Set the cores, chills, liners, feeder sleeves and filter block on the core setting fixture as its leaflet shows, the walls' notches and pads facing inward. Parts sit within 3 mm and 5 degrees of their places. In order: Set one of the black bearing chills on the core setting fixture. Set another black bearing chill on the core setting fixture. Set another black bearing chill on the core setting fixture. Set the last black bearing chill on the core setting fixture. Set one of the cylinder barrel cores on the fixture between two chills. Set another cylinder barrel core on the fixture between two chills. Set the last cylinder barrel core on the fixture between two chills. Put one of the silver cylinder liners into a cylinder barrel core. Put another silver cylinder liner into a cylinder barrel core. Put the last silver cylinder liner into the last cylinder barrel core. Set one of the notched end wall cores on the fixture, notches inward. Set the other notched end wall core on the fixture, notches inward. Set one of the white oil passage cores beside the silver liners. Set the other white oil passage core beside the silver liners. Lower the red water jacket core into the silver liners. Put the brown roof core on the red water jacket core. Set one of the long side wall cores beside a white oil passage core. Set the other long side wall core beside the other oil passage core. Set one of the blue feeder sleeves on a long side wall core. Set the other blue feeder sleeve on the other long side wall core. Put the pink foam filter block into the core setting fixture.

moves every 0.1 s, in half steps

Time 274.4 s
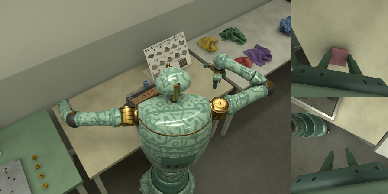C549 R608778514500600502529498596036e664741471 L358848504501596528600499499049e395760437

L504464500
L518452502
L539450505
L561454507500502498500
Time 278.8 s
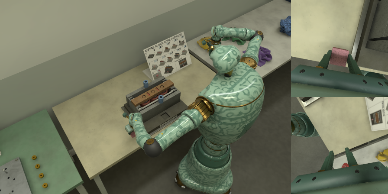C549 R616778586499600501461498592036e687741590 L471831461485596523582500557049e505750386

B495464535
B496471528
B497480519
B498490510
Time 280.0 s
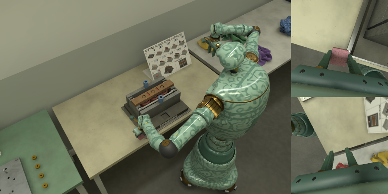C549 R616778594499600501452498588036e686741604 L484831456483596521576500565049e523750384

L533496538500502500500
L549494556500504500500
L561492569500504500500
L568488574500504500500
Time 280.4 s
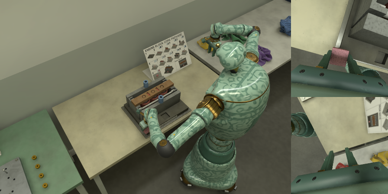C549 R616778594499600501452498588036e686741604 L495829469483596521578500563049e521756388

L572488578500506500500
L576490579
L576490577500504500500
L576494577500504500500
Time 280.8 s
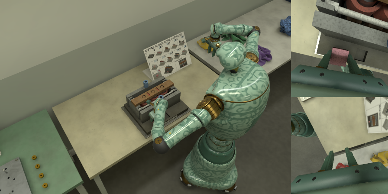C549 R616778594499600501452498588036e686741604 L509827483483596522580500560049e516768399

L578500575500506500500
L571508566
L561516555500504500500
L543522537
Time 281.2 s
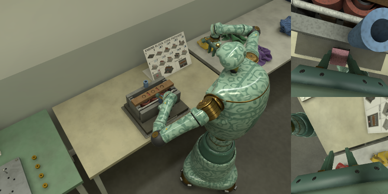C549 R616778594499600501452498588036e686741604 L525830499484596522582501557049e513780416

L525526521
L511520507
L504510501
L502502500
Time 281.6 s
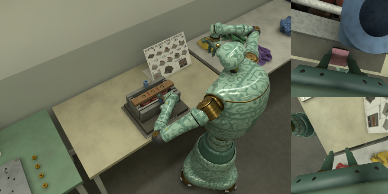C549 R616778594498600501452498588036e686741604 L527833501484596522582501557049e514784420

L502500500
hold
hold
L502506500512500497500
L502510502522502495500
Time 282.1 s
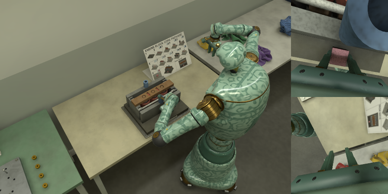C549 R616779594498600501452498588036e686741604 L527834501486595527582496557049e515785418

L500510500522502497500
L500510498516500498500
L500506498508500499500
L500504498
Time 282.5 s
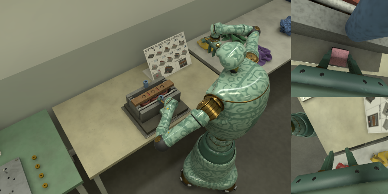C549 R616778594498600501452498588036e686741604 L528836501487592536582490556049e517784411

L499502492
L499502488
L499504492492500501500
L502508500482500502500
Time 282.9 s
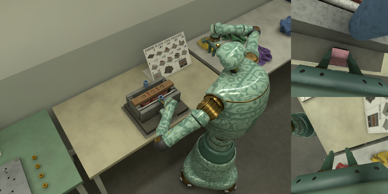C549 R616778594498600501453498588036e686741604 L527837500486593533583492556049e517784410

L502512502478500505500
L502514502482500502500
L502516502490500501500
L502516504
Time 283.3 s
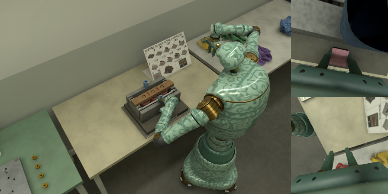C549 R616779594499600501452498588036e686741604 L527840501485596523583500556049e516787418

hold
hold
hold
L502504502500500500514
L502504502500500500509
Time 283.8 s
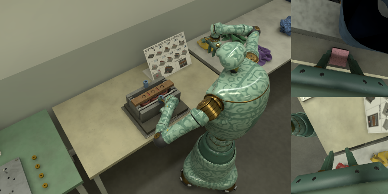C549 R616778594498600501452498588036e686741604 L527841501484596523583500556063e516788419

hold
L500498500
L500488500
L500468500
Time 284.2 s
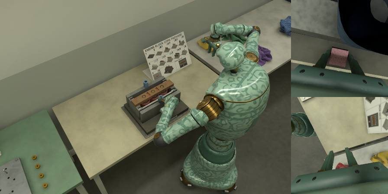C549 R616778594498600501452498588036e686741604 L528840501484596523583500556058e516788419

L500448500
L500432500
L498420498498500498532
L497408494
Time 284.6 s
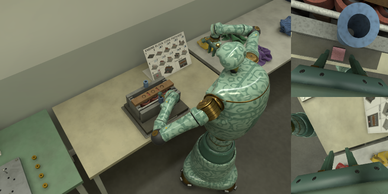C549 R616778594498600501452498588036e686741604 L527826501485596523583500556079e512782420

L494402485494500497500
L488402471487500492500
L481406460482500488500
L478410452480500486500
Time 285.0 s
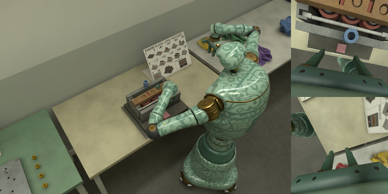C549 R616779594498600501452498588036e686741604 L525806495489598515583501556090e506766420

L478416452480500486500
L480426456480498486500
L485436464483498490500
L489450475487500492500
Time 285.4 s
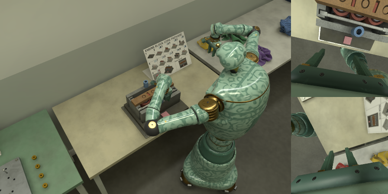C549 R616778594498600501452498588036e686741604 L521790486498600502583501556090e504752417

L492466485
L497484492
hold
hold
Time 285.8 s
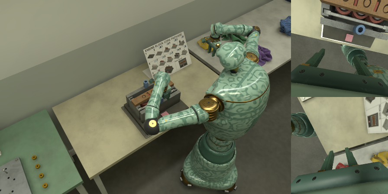C549 R616778594498600501452498588036e686741604 L520785484500600499583501556090e504749416

hold
hold
hold
hold
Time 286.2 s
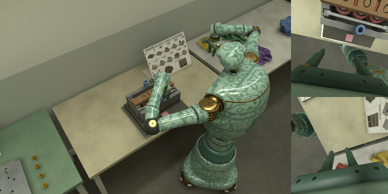C549 R616778594498600501452498588036e686741604 L520786484500600499583501556090e504749416

hold
hold
hold
hold
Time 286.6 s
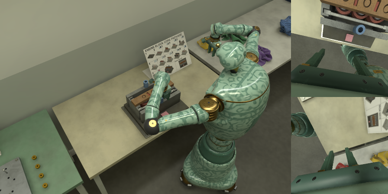C549 R616778594498600501452498588036e686741604 L520786484500600499583501556090e504749416

done
